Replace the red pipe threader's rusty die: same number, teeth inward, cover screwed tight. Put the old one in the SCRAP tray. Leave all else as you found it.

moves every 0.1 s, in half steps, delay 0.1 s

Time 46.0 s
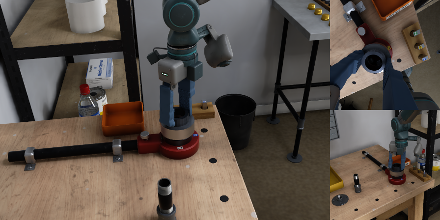C534 R507627436500600500561500579053e583503439

hold
R503496499499506502500
R508496498500528500500
R518496494502556501500
R519498484502586501500
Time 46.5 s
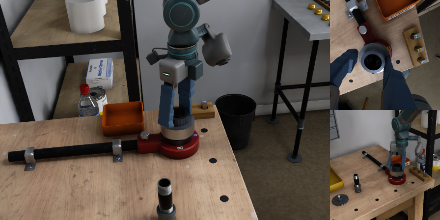C534 R508627436500600500563500578065e583503439

R517498475500608500500
R512498470500618500500
R505498468500620500500
R499496467500620500500
R493496470500620500500
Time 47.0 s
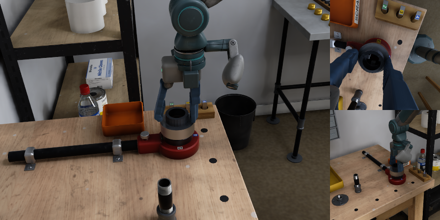C534 R511628430500600500600500492065e585502435

R486498473500618500500
R480498479500618500500
R476498485499620502500
R474496489499620502500
R473496495500620500500
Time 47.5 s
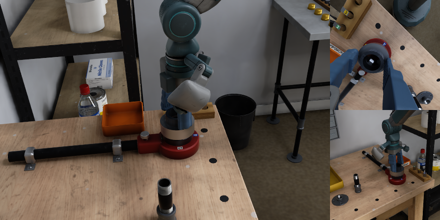C534 R506628423500600500537500407065e582505432

R471498501502620501500
R472498511502618501500
R476498516502618501500
R481496523501620503500
R486496527501620503500
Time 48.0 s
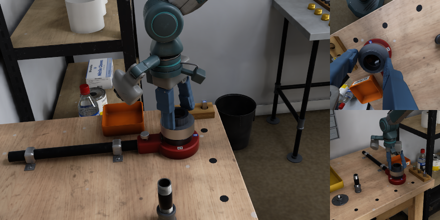C534 R498628425501600500433501426065e577510433

R492498528500620500500
R498498529500618500500
R506498529502618501500
R512496526502616501500
R517496518502598501500
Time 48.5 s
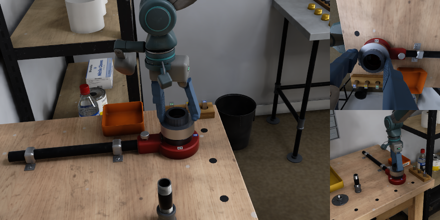C534 R496628433500600499404500528065e577510437

R519498511501572498460
R512496503501538498460
R506496499500512500460
R504496498502502501460
R503498499502500501490
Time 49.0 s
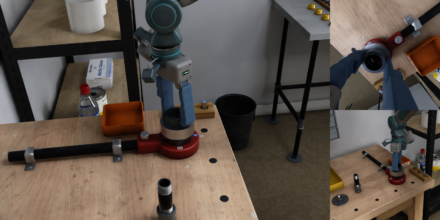C534 R499628435500600500434501575053e578509438

R503498499500500500490
R503498499500500500490
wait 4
R499498494500472500500
R494498487500440500500
R493498481500412500500
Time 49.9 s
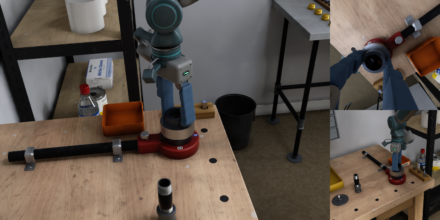C534 R499628435500600500428500570053e578509438

R494498475500394500500
R499498471497384501500
R504498470497380501500
R511498471498380499500
R517498473498382499500
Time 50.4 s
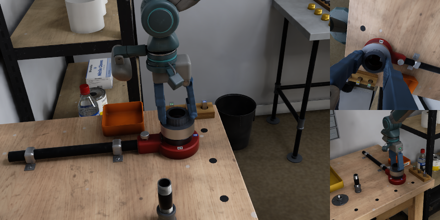C534 R497627429500600501402500479053e577510435

R522498479498382499500
R528498482498382499500
R531498488498382499500
R532498494499382497500
R533498499499382497500
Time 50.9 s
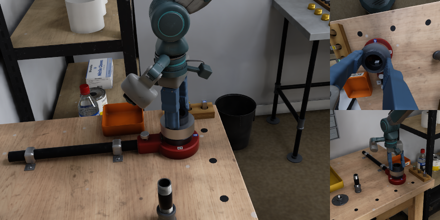C534 R501627424499600500476500403053e580507432

R532498505499382497500
R530498512501382498500
R527498517501382498500
R522498521501382498500
R518498525501382498500
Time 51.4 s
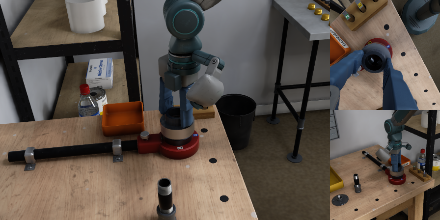C534 R508627426499600499577500436053e584503434

R509498527501382498500
R504498528503382499500
R498498527503382499500
R493498526502386501500
R490498520502404501500
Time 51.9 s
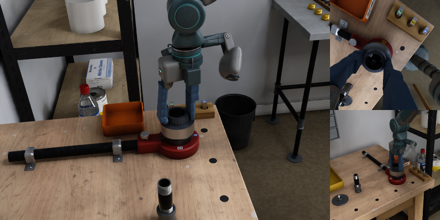C534 R509627433500600499591500540052e584502437

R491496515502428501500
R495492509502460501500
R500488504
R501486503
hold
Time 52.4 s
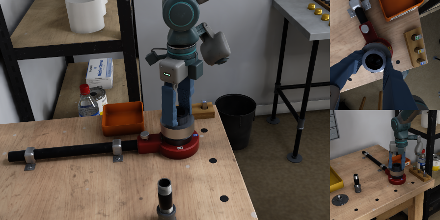C534 R507627436500600500556500583052e583503438

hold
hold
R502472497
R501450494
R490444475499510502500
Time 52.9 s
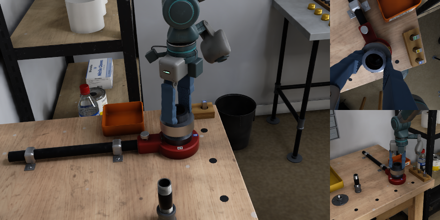C534 R507625436500600500557499582052e584502438

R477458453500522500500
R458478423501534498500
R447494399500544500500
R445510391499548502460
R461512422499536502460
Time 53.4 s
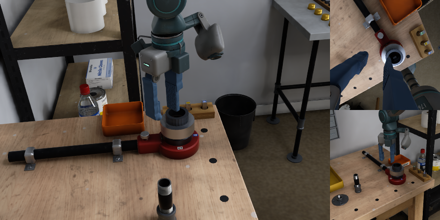C534 R499616421500600501575499567043e582505431

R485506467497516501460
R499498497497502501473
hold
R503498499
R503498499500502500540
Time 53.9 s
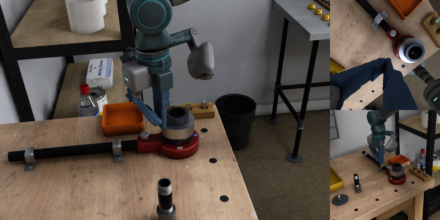C534 R493618411500600500584500554000e578510426

R507498504500516500540
R513496510500534500540
R521496515500558500540
R527496521502576501540
R529496525502586501500
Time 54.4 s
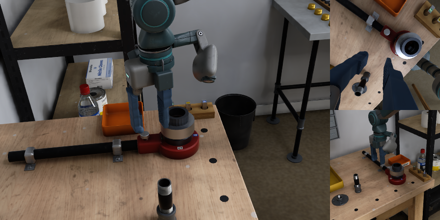C534 R495618412500600500595500531045e579509427

R529496525500590500500
R532498524500592500500
R532498524500592500500
R530496523500590500500
R526496523500584500500
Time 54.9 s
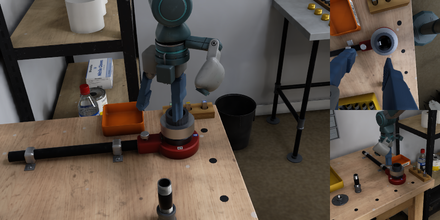C534 R503618419500600500587500451069e584503431

R522496518500566500500
R517498510500544500500
R511498505500522500500
hold
hold
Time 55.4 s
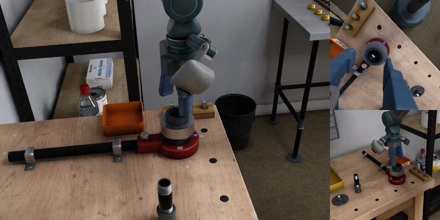C534 R507618423500600500550500413069e587500433

hold
hold
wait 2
R500520500500500500496
R499540502
R497546505
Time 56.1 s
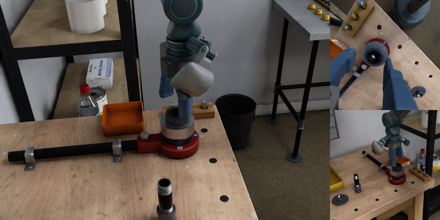C534 R507621423500600500550500413069e586500433

R499534506
R501518506
hold
hold
R503496499502500501460
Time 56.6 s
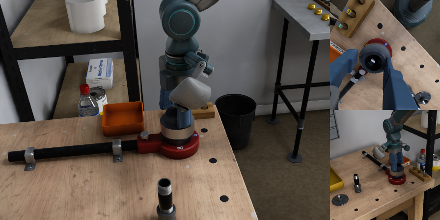C534 R507627425500600500550499413065e582504433

R501496498502500501460
R501496498500500500460
R503498499500502500460
R503498499500500500490
R503498499500500500490
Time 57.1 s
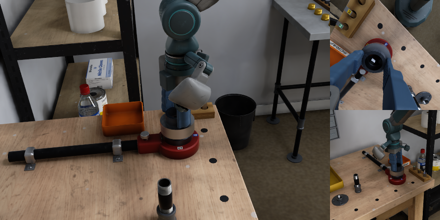C534 R506627425500600500550500413053e582504433

R503498499500500500490
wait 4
R508498502500478500500
R513498506500452500500
R516498512500424500500
R516498517500404500500
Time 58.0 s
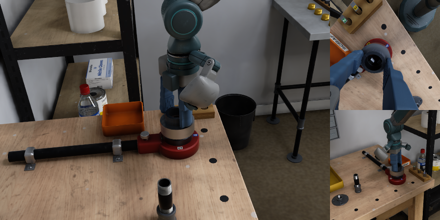C534 R508627425500600500567500426054e583503433

R514498520500398500500
R511496523500396500500
R505496526500394500490
R502496527500396500460
R496496526500396500490
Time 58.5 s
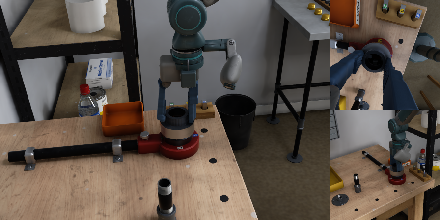C534 R510627430500600500600500509054e584502436

R492496525500398500490
R491496518502414501490
R490494513502434501490
R493490507502462501490
R498486503
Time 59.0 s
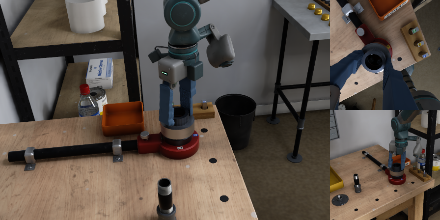C534 R508627435500600500567500575053e583503438

R503482499
R503480499499500502500
hold
R503484499
hold
hold
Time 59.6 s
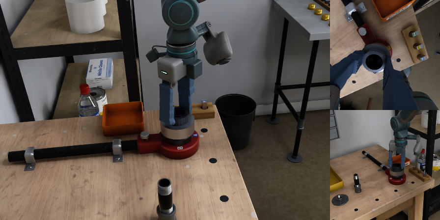C534 R507626435501600501564499576052e583502438

R503494499
R503502499499500502513
R503504499
hold
hold
R504500498499504502500
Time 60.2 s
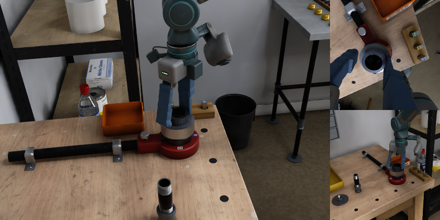C534 R507627436500600500564500576065e583503438

R511498497499526502500
R516496493500552500500
R517498484500578500500
R515498476500598500500
R511496471500608500500
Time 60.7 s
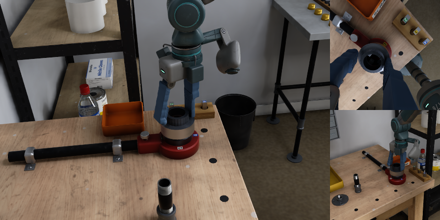C534 R510627433500600500591500541065e584502438

R506496471500610500500
R499498471500610500500
R493498472500610500500
R488498474500610500500
R483496478500606500500
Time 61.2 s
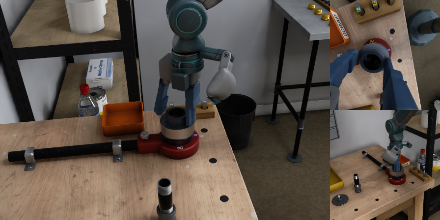C534 R509627426500600500582500443065e584502434

R484498488500590500500
R485498498500568500460
R493496500499536502460
R497496501499512502460
hold
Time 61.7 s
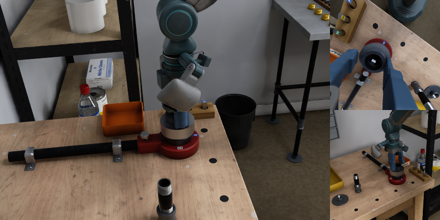C534 R505627424500600500534500406059e582505433

R504498498500500500460
R504498498500500500490
R504498498500500500490
R504498498500498500490
hold
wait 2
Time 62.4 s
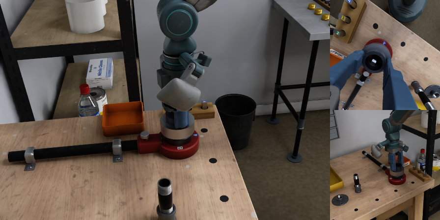C534 R505627424500600500534500406052e582505433

hold
R509498501500476500500
R514498504500446500500
R518498509500420500500
R519496514500396500490
R518496520500386500490
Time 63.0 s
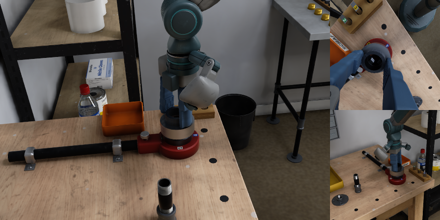C534 R508627425500600500570500428054e583503433

R515496526498384499490
R509496527500384500500
R502496527500386500500
R498496527500388500490
R492496525500390500490
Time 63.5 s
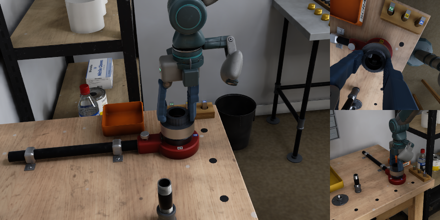C534 R510627432500600499597500523054e584502436

R490496520502406501490
R491494515502430501490
R493490507502460501500
R498486503500484500500
R502482501
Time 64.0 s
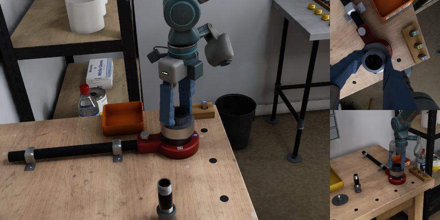C534 R508627435500600500565500576053e583503438

R503480499
R503480499
hold
hold
R503494499
R503500499499502502513
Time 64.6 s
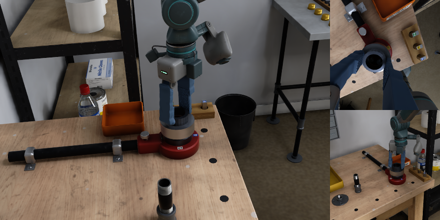C534 R507626435501600501564499577052e584502438

R503502499
hold
R503500499499500502500
R504500498499504502500
R509498496500526500500
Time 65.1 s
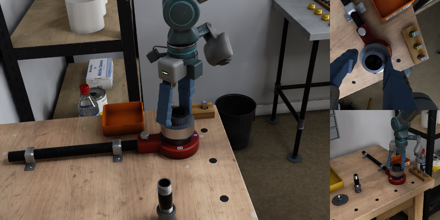C534 R508627436500600500565500576065e583503438

R516498493500554500500
R519498484500584500500
R516496474500606500500
R510496469500616500500
R504498467500618500500
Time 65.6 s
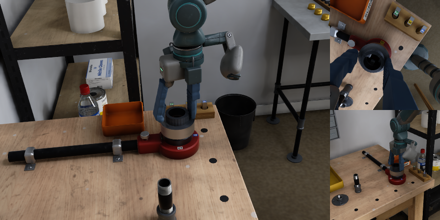C534 R511627432500600500599500517065e585501437

R495498469500616500500
R491496473500616500500
R485496474500618500500
R480496479500618500500
R476498485500616500500
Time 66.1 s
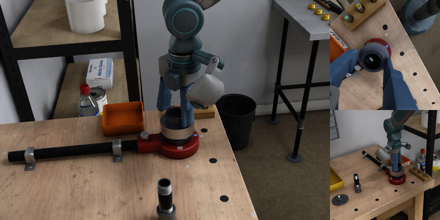C534 R508627424501600500560500420065e583503433

R473498490502616501500
R472498497502616501500
R472498504501616503500
R474496512501618503500
R478496517499618502500
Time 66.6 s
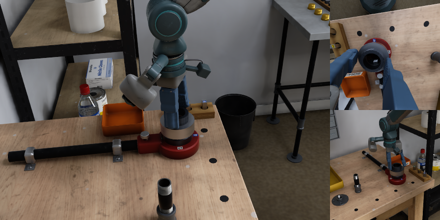C534 R500627423500600500457500410065e579508432

R482498522500616500500
R486498527502616501500
R492498528502616501500
R499496528502616501500
R508496529502618501500
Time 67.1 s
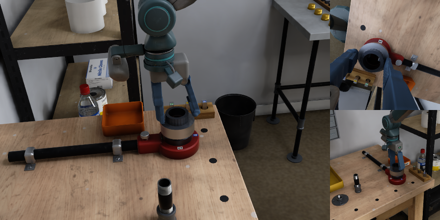C534 R495627430500600500400500497065e576511435

R512496526502614501500
R516496519500594500500
R518498509500570500460
R512498503502540501460
R507496500503512499460
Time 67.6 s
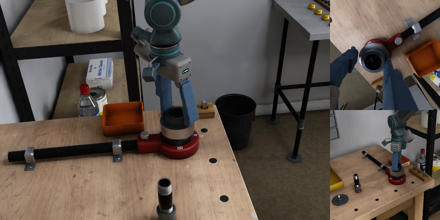C534 R498627435500600499432500573064e578508438

R504498498501500498460
R503498499500498500490
R503498499500500500490
R503498499500500500490
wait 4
R498496496500476500500
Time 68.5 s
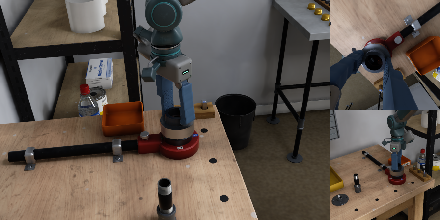C534 R499627435500600500433500575053e578508438

R494494491500450500500
R492492486500430500500
R493492481497414501500
R495492478497404501500
R499492476498400499500
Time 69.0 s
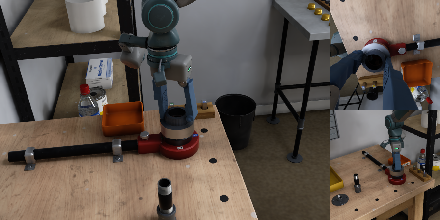C534 R497626432500600501404500528054e577509437

R501492475498404499500
R506492475498404499500
R510492480498402499500
R514492481498404499500
R516494482499404497500
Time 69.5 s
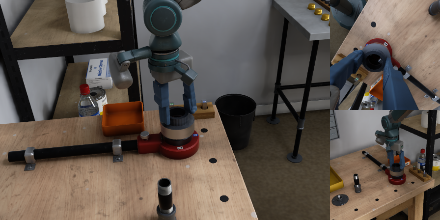C534 R498626427499600500416499445053e578509434

R521494485500402500500
R522492488501406498500
R522492490501412498500
R519492495501426498490
R515502498498446499490
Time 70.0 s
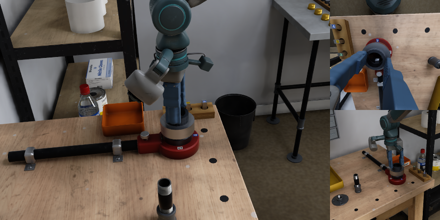C534 R502624424499600501484501401043e581506432

R507504500497470498460
R502504501497488498460
R501506498497498501460
R503502499497500501480
hold
